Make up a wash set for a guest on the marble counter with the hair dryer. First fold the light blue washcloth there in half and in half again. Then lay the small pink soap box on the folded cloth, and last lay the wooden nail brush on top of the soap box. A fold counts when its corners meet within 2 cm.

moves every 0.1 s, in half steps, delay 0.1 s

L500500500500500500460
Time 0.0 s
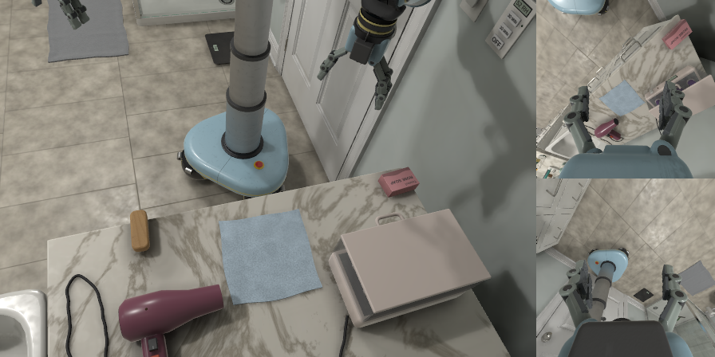C555 R394647457500600500412500547104e430613524 L555633398500600501588500453104e594603462

L489496485492508500460
L473490458479520501460
L455484431477532500500
L442480411486540499500
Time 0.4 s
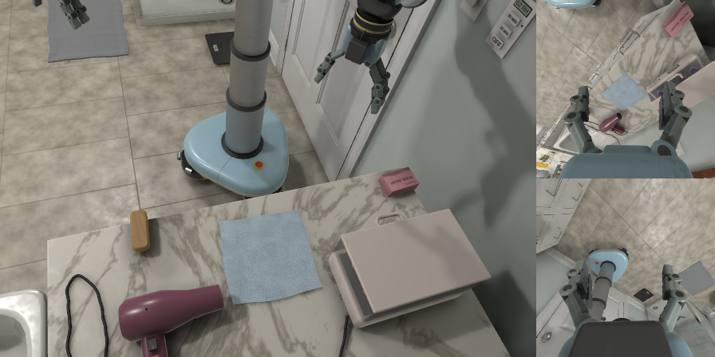C555 R395648457500600500412500547104e430613524 L552632393499600492584496445104e592604461

L436478402497544495500
L434478401508546494460
L434478403512546495468
R501498502 L433476405514548495500
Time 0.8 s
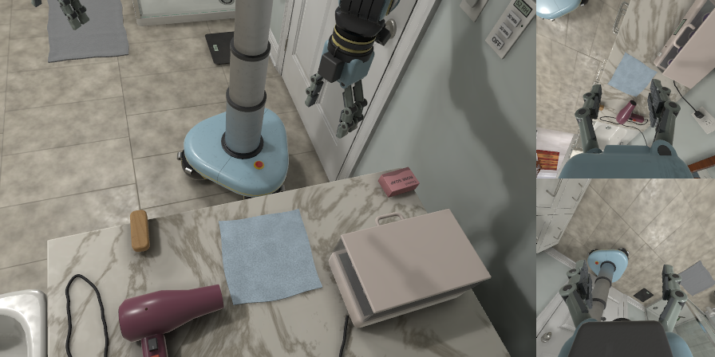C555 R394648457500600500412500547104e430613524 L538628371499600496559497420060e563597444

L438476410507544496500
L444478420500540498500
L452482428494536499500
L460484438487530501500
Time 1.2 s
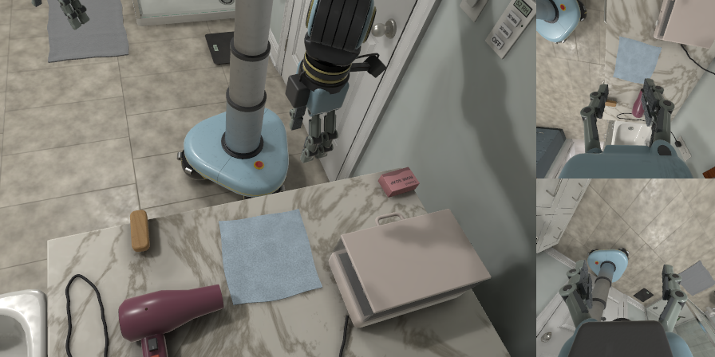C555 R394648457500600500412500547104e430613524 L527625356500600501537501407056e548580433

L466484448483524502500
L478490466485516502500
hold
hold
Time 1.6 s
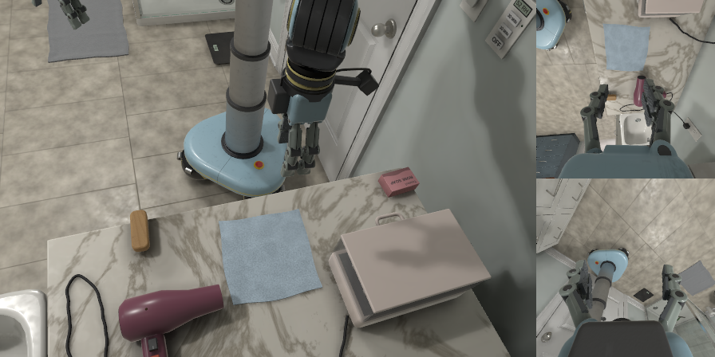C555 R395648457500600500412500547104e430613524 L521623347499600492522493403056e541565429

hold
hold
R500502502 L500502500
R500510502e500510500 L500510500e500510500
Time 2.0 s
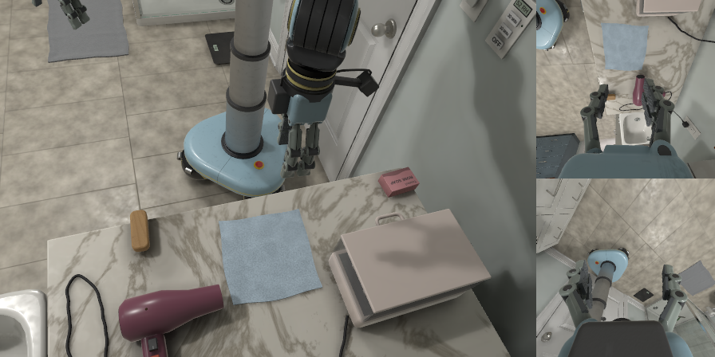C555 R395647457500600500412500547104e430613524 L521623347498600492522492403056e542565429

R500518500e500520500 L500518500e500520500
R500526500e500530500 L500528502e500532500
R500532500e500534500 L500532500e500536500
R500542502e500542500 L500542502e500542500
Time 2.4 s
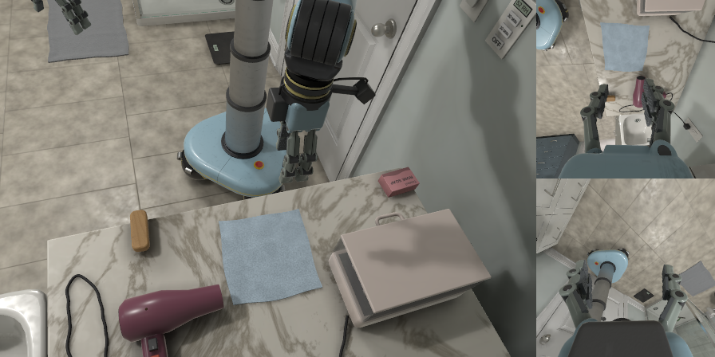C555 R394653457500600500412500547104e430618524 L521628347498600492522492403056e542571429

R500550502e501546502 L502548500e500546500
R500556500e501548502 L502556500e500546500
R502552500e501546502 L500552500e500546500
R502546500e502544500 L500546500e500546500
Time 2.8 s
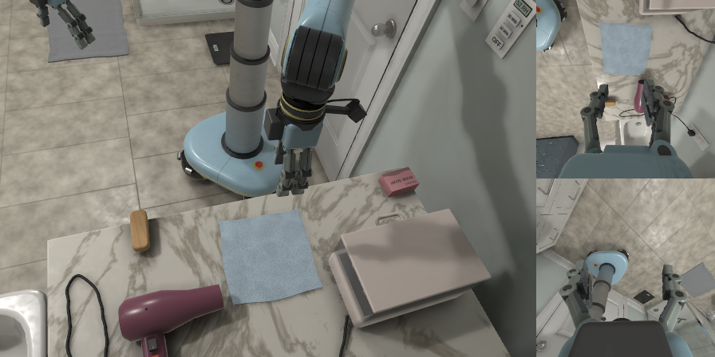C555 R394664457500600500412500547104e430628524 L522639347498600492522492403056e542580429

R500540500e500544500 L500540502e500546500
R500542502e500544500 L501542502e500546500
R500540502e500544500 L500540500e500546500
R500542500e500546500 L500542500e500546500
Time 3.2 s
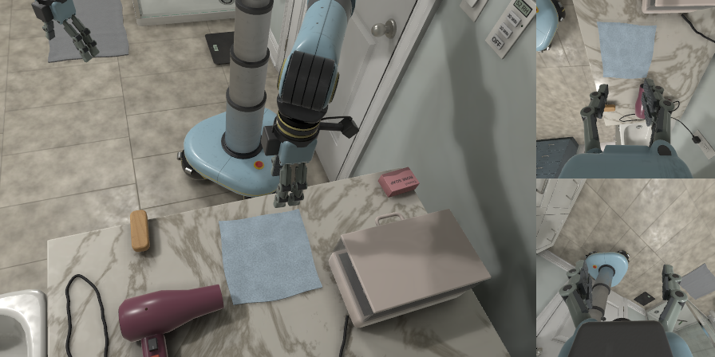C555 R394672457500600500412500547104e430634524 L521647347498600492522492403056e542587429

R500544500e500546500 L500544500e500548500
R502546500e500546500 L501548502e500548500
R501544502e500544500 L502544500e500548500
R500542500e500544500 L500540500e500546500
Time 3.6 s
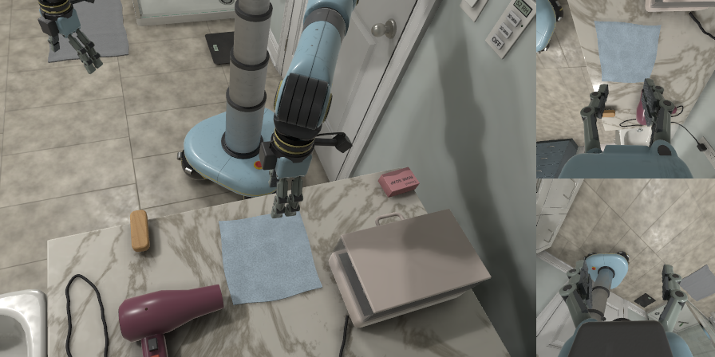C555 R395681457500600500412500547104e430644524 L521656347498600492522492403056e542597429

R500544502e500546500 L500544500e500548500
R500544500e500546500 L500544502e500550500
R500546502e500546500 L501546502e500550500
R500542500e500544500 L501542502e500548500
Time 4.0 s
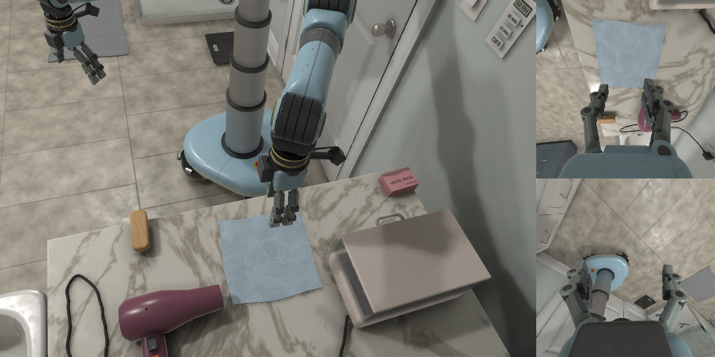C555 R394691457500600500412500547104e430655524 L521666347498600492522492403056e542609429

R501540502e500544500 L501542502e500548500
R502538500e500544498 L500538500e500546500
R500542500e500544498 L500542500e500548500
R500544500e500544500 L500544500e500548500
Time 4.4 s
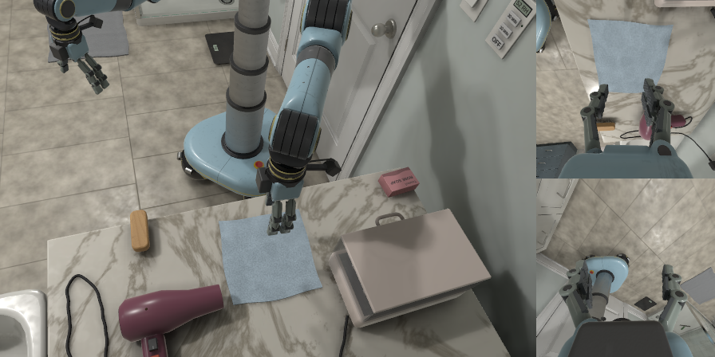C555 R395699457500600500412500547104e430662524 L522674347498600492522492403056e542616429

R500542502e500544500 L500542502e500548500
R501540502e500544500 L500538500e500548500
R500540500e499544498 L502538500e500550498
R500542500e499546498 L502542500e500552498
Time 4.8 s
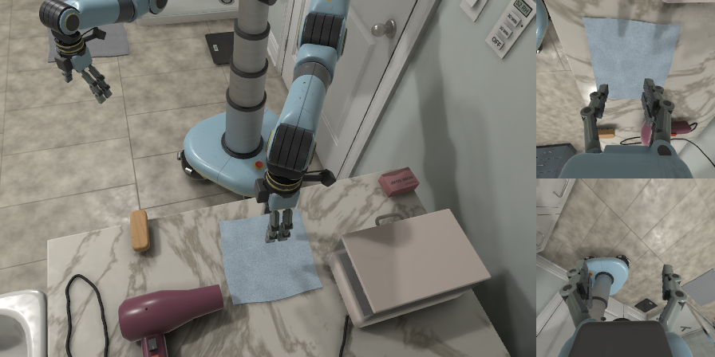C555 R395709457500600500412500547104e430673524 L521684347498600492522492403056e542629429

R500544500e500546500 L500546500e500554500
R500542502e500546500 L500544502e500552500
R500540502e500544498 L500540502e500550500
R500540500e499544498 L500538502e500550498
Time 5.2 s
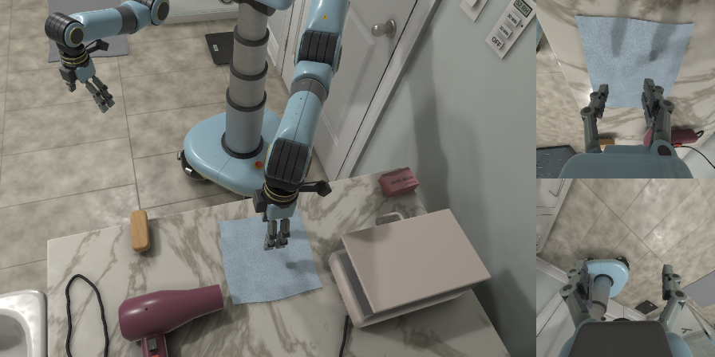C555 R394717457500600500412500547104e430682524 L521693347498600492522492403056e542640429

R502540500e499544498 L500538502e500552498
R502532500e499544496 L502534500e500552498
R500522500e499538496 L502524500e500542498
R500514500e499524498 L500514500e500526498
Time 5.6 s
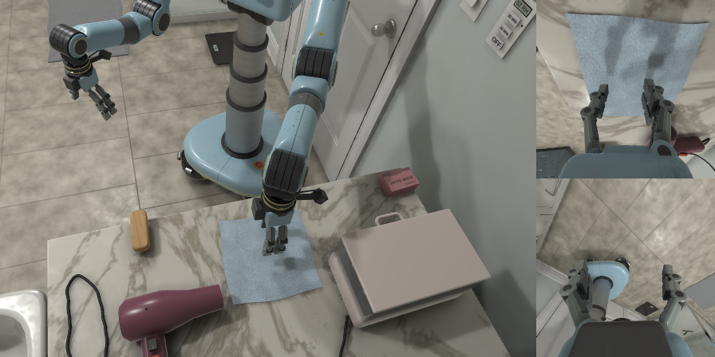C555 R395724457500600500412500547104e430689524 L522699347499600492522492403056e542648428

hold
hold
hold
hold
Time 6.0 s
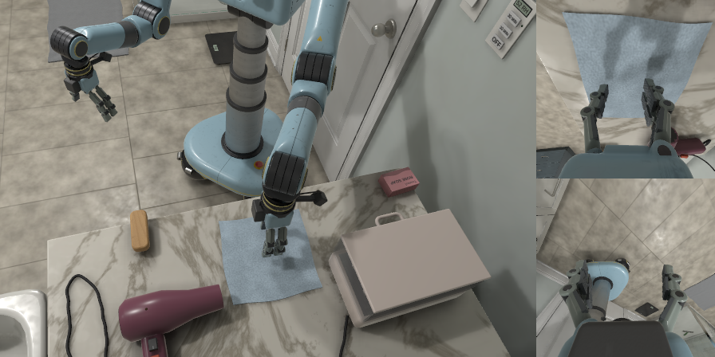C555 R395725457500600500412500547104e429692523 L521700347498600492522492403056e542651428

L503508505504500499500
L504514509509500498500
L504514509511500497500
L502512509511500497500
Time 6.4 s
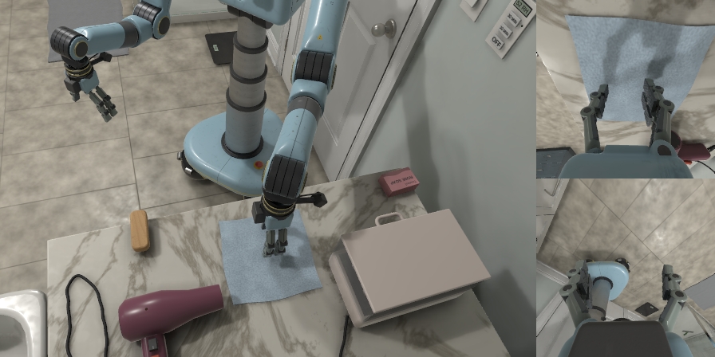C555 R395725457500600500412500547104e429692523 L522702348499600496522496403056e542649428

hold
hold
L502498500
hold
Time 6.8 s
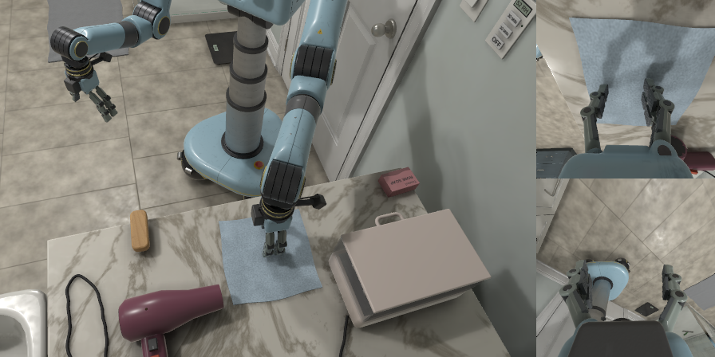C555 R395725457500600500412500547104e429692523 L522703349500600499522499402056e541645426

hold
hold
L502500500500500502500
L502504500
L502508500
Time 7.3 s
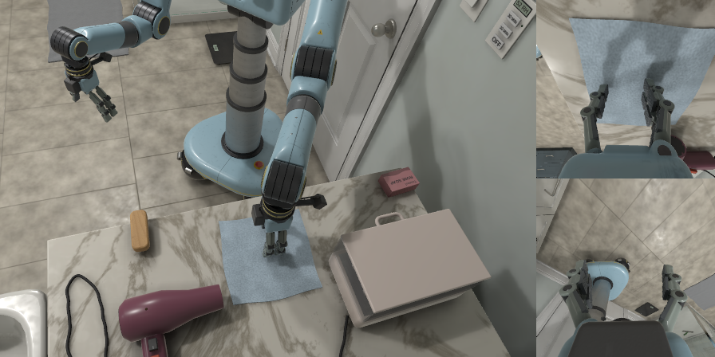C555 R395725457500600500412500547104e429692523 L522703348500600499522499402056e541645426

L500512502
L500512502
L500512500
L500510500
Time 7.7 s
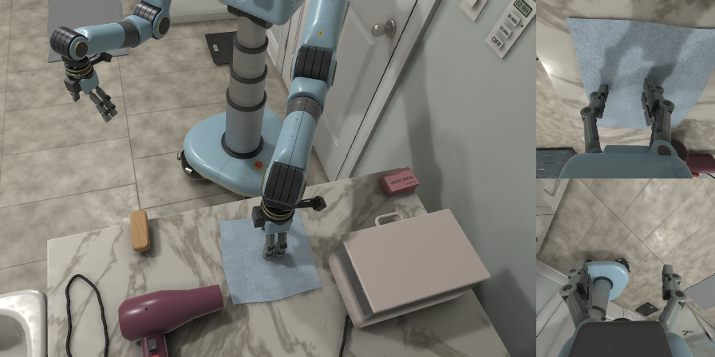C555 R394725457500600500412500547104e429692523 L522706349500600499522499402056e541645426

L500500500
hold
hold
hold
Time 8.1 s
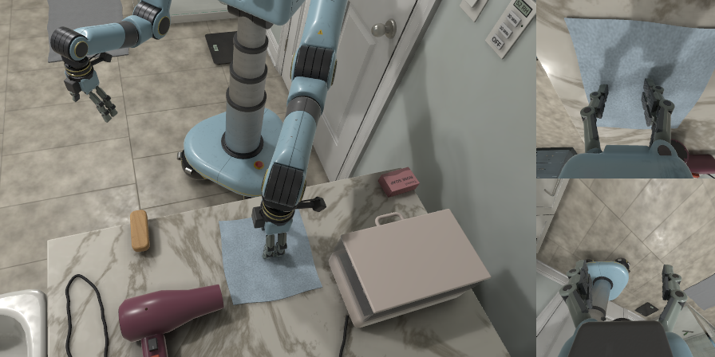C555 R395725457500600500412500547104e429692523 L522706349500600500522500402056e541645426

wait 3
L500500502
L499502506
L498504518500498500500
L495504528500496500500
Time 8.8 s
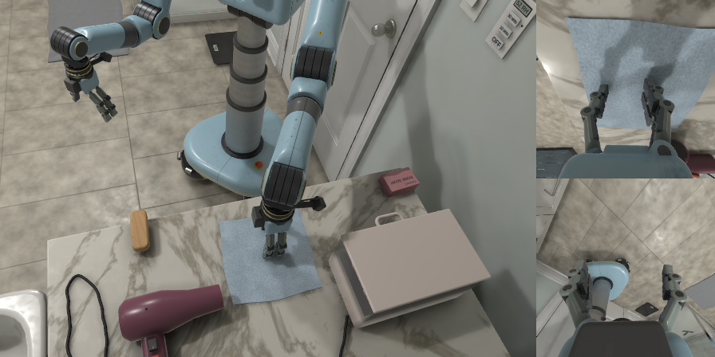C555 R395725457500600500412500547104e429692523 L522706349500600499522499402056e541646427

L493504535500496500500
L490504539500496500500
L492504541500496500500
L492504541500496500500
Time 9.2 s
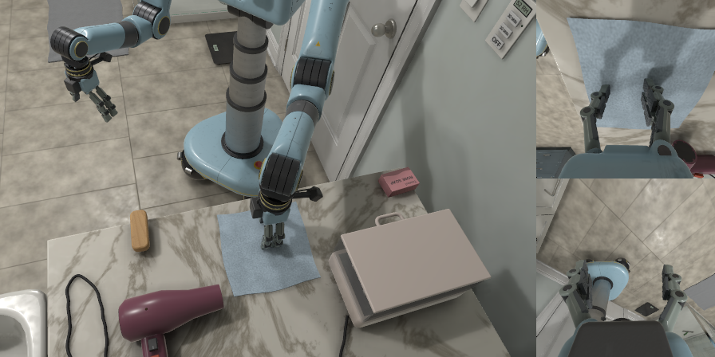C555 R395725457500600500412500547104e429692523 L521706355500600499525499403055e543658431

L492506539502496500500
L492506539502494499500
L494506540
L495506538502496500500
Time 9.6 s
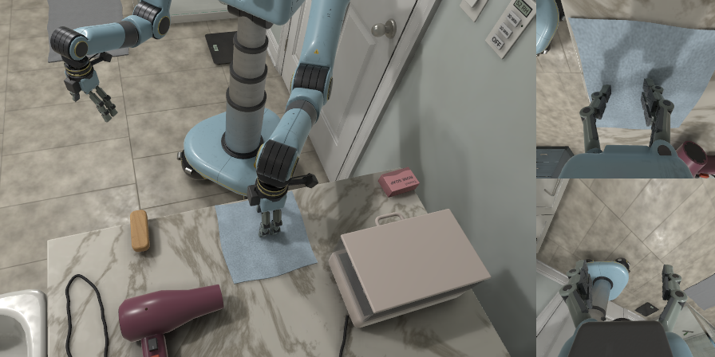C555 R395725457500600500412500547104e429692523 L519706363500600498529498404054e545668437

L496504526
hold
hold
L500500502500500500500
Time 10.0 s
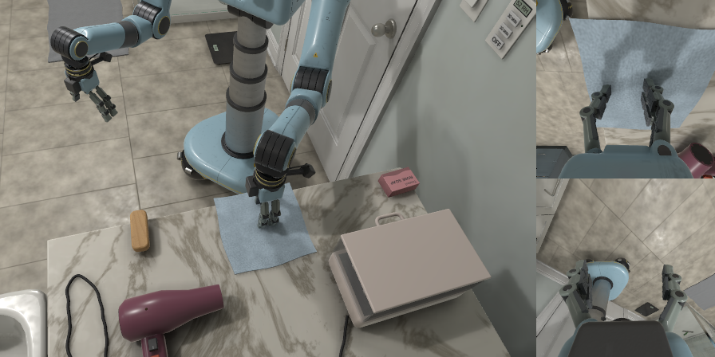C555 R395725457500600500412500547104e429692523 L519706367500600499530499405055e546671439

L497478503489500503500
L493452511473500508492
L483442535461502507494
L473452565453504505500
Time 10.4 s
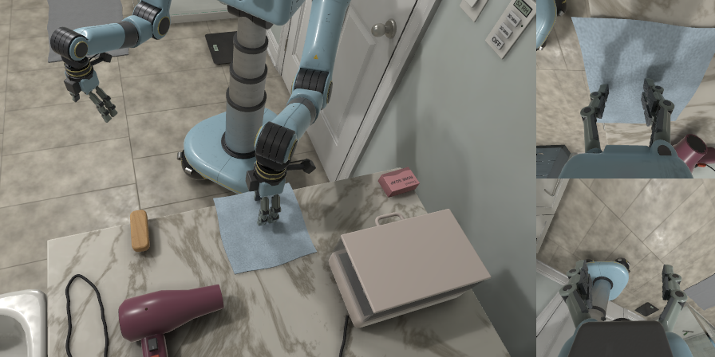C555 R395725457500600500412500547104e429692523 L518700369497599487530488405051e548677444

L468478579448506501500
L470500577442508500500
L479524559433510498500
L488538538425512496500
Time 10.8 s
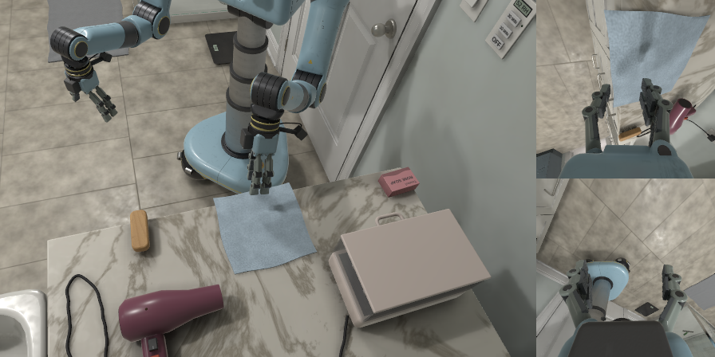C555 R394725457500600500412500547104e429692523 L512696382495589456527458413050e547692462

L500554508426508490500
L508562485435504486500
L512544468459502490500
L511518464483502496500
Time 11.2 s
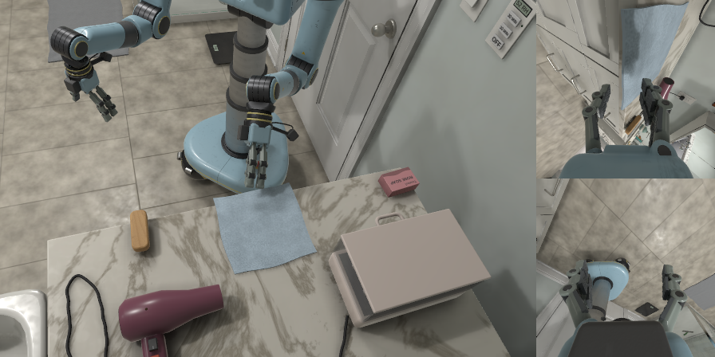C555 R395725457500600500412500547104e429692523 L512705385496559419519421442050e547704495

L509500471
hold
hold
hold
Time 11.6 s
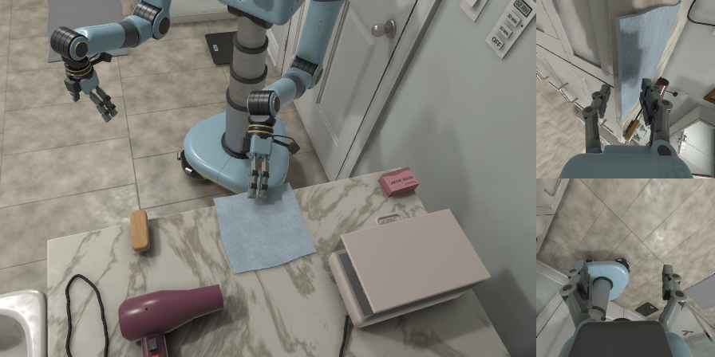C555 R395725457500600500412500547104e429692523 L513708379496552415516416448050e551704494

hold
hold
L500498498
L501498494
L502498490498500500500
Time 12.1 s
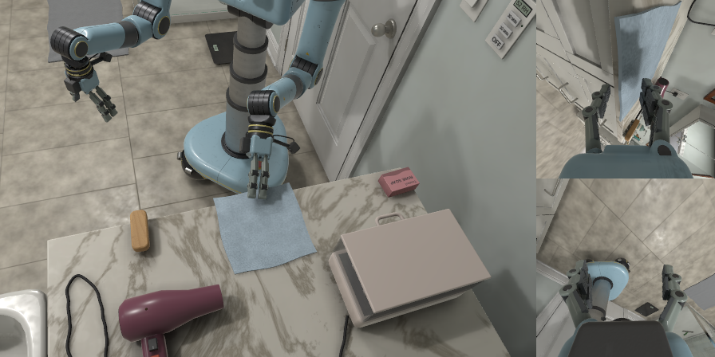C555 R394725457500600500412500547104e429692523 L513708379496552415516416448050e551704494

L504498491
L504496491
L504496491
L503496488
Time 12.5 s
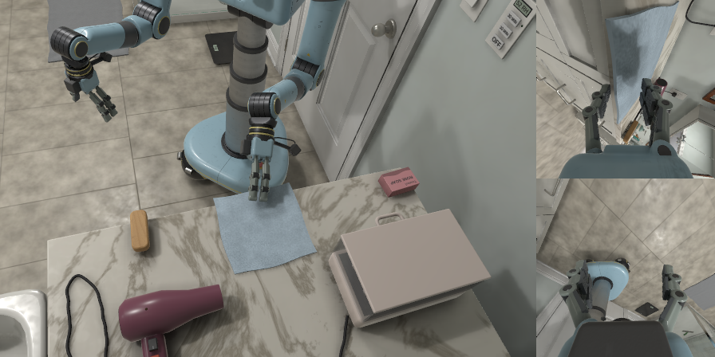C555 R395725457500600500412500547104e429692523 L514707377496552415516416448050e552703492

L500500500
hold
hold
L500498500
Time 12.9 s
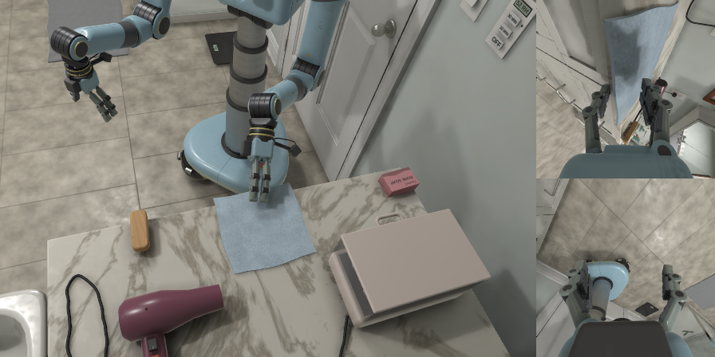C555 R395725457500600500412500547104e429692523 L514707377496552415516416448050e552703492

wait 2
L500496502500500500497
L499486504498502500500
L498476508498502500489
L498476508
